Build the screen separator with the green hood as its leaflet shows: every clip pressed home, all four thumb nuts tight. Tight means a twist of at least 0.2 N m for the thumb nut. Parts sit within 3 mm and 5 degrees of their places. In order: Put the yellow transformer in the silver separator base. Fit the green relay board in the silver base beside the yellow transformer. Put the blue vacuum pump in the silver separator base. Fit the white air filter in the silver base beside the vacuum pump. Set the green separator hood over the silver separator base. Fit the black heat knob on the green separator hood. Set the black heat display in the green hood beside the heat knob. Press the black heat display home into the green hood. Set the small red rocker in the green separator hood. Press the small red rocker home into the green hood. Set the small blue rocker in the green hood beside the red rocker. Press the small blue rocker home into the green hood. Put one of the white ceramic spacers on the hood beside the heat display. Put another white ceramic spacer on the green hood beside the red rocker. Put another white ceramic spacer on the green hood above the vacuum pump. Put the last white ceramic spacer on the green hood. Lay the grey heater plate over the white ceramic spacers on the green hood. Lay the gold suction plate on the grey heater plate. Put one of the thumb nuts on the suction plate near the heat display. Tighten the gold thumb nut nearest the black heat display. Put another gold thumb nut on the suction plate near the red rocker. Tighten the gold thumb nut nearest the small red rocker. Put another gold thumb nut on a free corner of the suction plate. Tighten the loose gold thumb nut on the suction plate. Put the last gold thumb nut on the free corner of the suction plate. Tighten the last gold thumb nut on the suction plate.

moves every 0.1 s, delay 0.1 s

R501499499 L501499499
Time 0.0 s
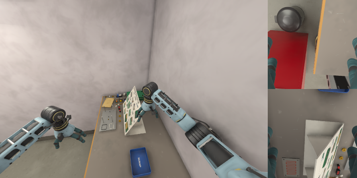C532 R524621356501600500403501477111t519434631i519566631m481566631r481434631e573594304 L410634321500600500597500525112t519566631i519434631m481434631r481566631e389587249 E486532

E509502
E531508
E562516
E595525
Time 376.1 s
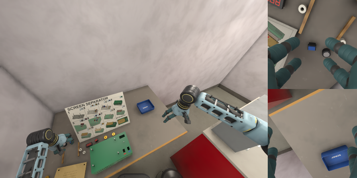C543 R565631322501600500400501500111t519434631i519566631m481566631r481434631e618578266 L387670294497599512435507424036t519526631i519474631m481474631r481526631e419617218 E500543

L476508463494495503500e506499489
L488504480496497502500
hold
hold
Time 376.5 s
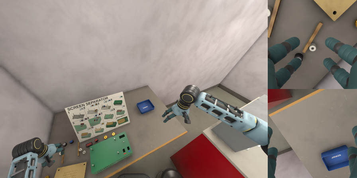C543 R565630322501600500400501500111t519434631i519566631m481566631r481434631e618578266 L379673282494600505439500420036t519526631i519474631m481474631r481526631e422617213 E500543

hold
hold
L494504511
L488509523
L483512533
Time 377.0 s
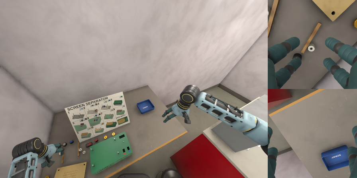C543 R565630322501600500400501500111t519434631i519566631m481566631r481434631e618578266 L378674282494600504440500420036t519526631i519474631m481474631r481526631e422617214 E500543

L480513536
L479512536
L479512535
L480512535
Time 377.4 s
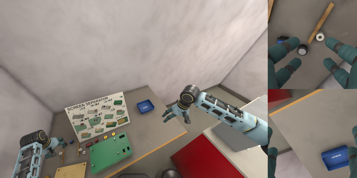C543 R565630322501600500400501500111t519434631i519566631m481566631r481434631e618578266 L373678293494600504440500420036t519526631i519474631m481474631r481526631e416618225 E500543

L481511534
L487507525
L493503514
hold
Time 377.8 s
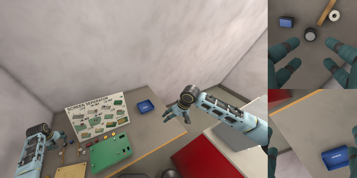C543 R565630322501600500400501500111t519434631i519566631m481566631r481434631e618578266 L366682305494600504440500420036t519526631i519474631m481474631r481526631e411616239 E500543

hold
L500499499
hold
hold
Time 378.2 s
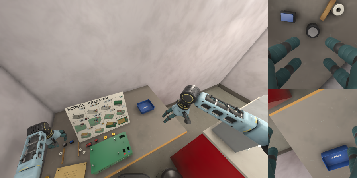C543 R565630322501600500400501500111t519434631i519566631m481566631r481434631e618578266 L366682306494600504440500420036t519526631i519474631m481474631r481526631e411616239 E500543

hold
hold
hold
hold
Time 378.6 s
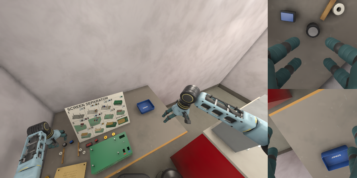C543 R565630322501600500400501500111t519434631i519566631m481566631r481434631e618578266 L366682306494600504440500420036t519526631i519474631m481474631r481526631e411616239 E500543

L501501499
L501503499
L501505499
L500507498
L500507498
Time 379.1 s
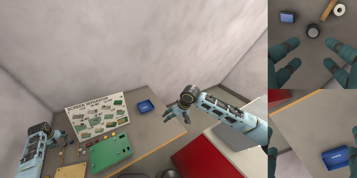C543 R565630322501600500400501500111t519434631i519566631m481566631r481434631e618578266 L366683306494600504440500420036t519526631i519474631m481474631r481526631e411616239 E500543

L500507498
L500507498
L501507498
L501507498
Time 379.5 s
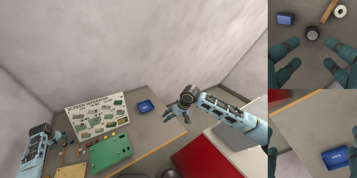C543 R565630322501600500400501500111t519434631i519566631m481566631r481434631e618578266 L366686305494600504440500420036t519526631i519474631m481474631r481526631e411616240 E500543

L501507499
L500507499
L500507499
L500506499
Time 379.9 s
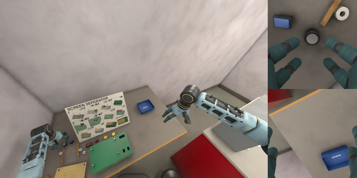C543 R565630322501600500400501500111t519434631i519566631m481566631r481434631e618578266 L366689305494600504440500420036t519526631i519474631m481474631r481526631e411616240 E500543

L500507499
L500507499
L500507499
L500507498
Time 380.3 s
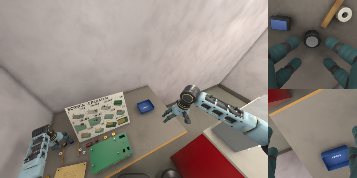C543 R565630322501600500400501500111t519434631i519566631m481566631r481434631e618578266 L366691305494600504440500420036t519526631i519474631m481474631r481526631e411616241 E500543

hold
L501503499
L501501499
hold
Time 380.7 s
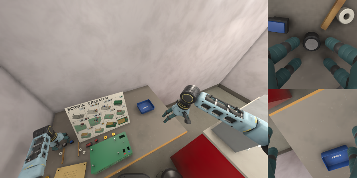C543 R565630322501600500400501500111t519434631i519566631m481566631r481434631e618578266 L366693305494600504440500420036t519526631i519474631m481474631r481526631e411616242 E500543

hold
Lt500496500i500505500m500505500r500495500
hold
Lt500496500r500495500
Lt500496500i500505500m500504500r500495500
Lt500496500i500505500m500504500r500495500
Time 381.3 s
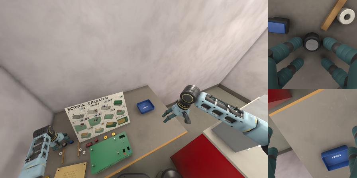C543 R565630322501600500400501500111t519434631i519566631m481566631r481434631e618578266 L366693305494600504440500420028t519522631i519478631m481479631r481522631e411616241 E500543

Lt500496500m500504500r500495500
Lt500501500i500499500m500504500r500495500
Lt500501500i500499500m500504500r500495500
Lm500504500r500495500
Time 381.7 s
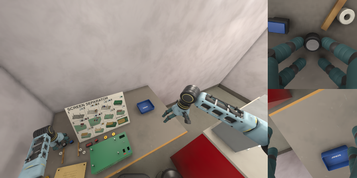C543 R565630322501600500400501500111t519434631i519566631m481566631r481434631e618578266 L366693305494600504440500420024t519520631i519480631m481483631r481516631e411616242 E500543

Lm500504500r500495500
Lm500504500r500495500
Lm500504500r500495500
Lm500504500r500495500
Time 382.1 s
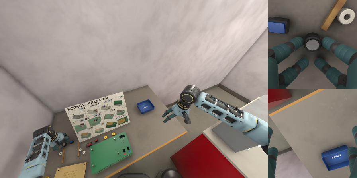C543 R565630322501600500400501500111t519434631i519566631m481566631r481434631e618578266 L366693305494600504440500420025t519521631i519480631m481488631r481510631e411616241 E500543

Lm500504500r500495500
Lm500504500
Lm500504500
Lt500495498i500508497m500506497r500493496
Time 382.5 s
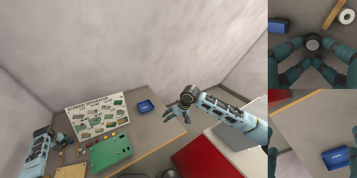C543 R565630322501600500400501500111t519434631i519566631m481566631r481434631e618578266 L366693305494600504440500420025t519521631i519480631m481492631r481506632e411616241 E500543

Lt500489497i500517494m500514493r500484492
L500499499t500488496i500519493m500516491r500482490
L500496499t500490497i500516495m500514493r500484492
L501492499i500516494
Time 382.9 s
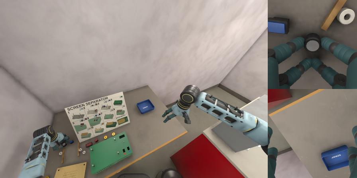C543 R565630322501600500400501500111t519434631i519566631m481566631r481434631e618578266 L366692305494600504440500420020t519518630i519482630m481493630r481504631e411616241 E500543

L502485497t500490496m500515492r500484491
L503480495t500489496i500517493
L505476488i500518493m500516491r500482490e505503483
L507474482t500487496i500521492m500518490r500480489
